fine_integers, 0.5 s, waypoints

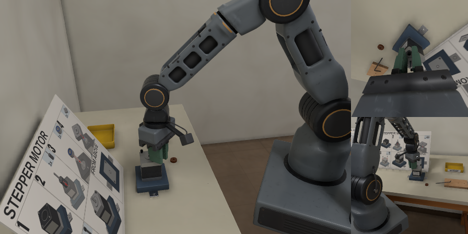R 451 169 100, 0 0 -100, 11 99 0, 14. Base. Camera 138 733 560, 37 -80 -47, -91 -42 -1
45136,16921,10003,-1750,-31320,45,1414,0,0,0

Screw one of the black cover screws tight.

45090,16867,9952,-4137,-31073,-62,14,6,0,2
